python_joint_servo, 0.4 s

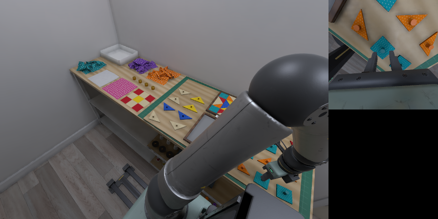R joints 124 22 -7 119 5 39 -95, -237 -330 882, 1 0 -100, -64 -77 0, 30. Torso joints 474. Base. Camera -18 87 1486, 43 -54 -72, -79 -62 0
arm.servo_j([2.165, 0.384, -0.125, 2.085, 0.084, 0.679, -1.650])
arm.gripper.move(0.030)
torso.move(0.474)
base.move(0.000, 0.000, 0.000)

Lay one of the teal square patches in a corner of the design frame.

arm.servo_j([2.161, 0.403, -0.122, 2.096, 0.088, 0.648, -1.650])
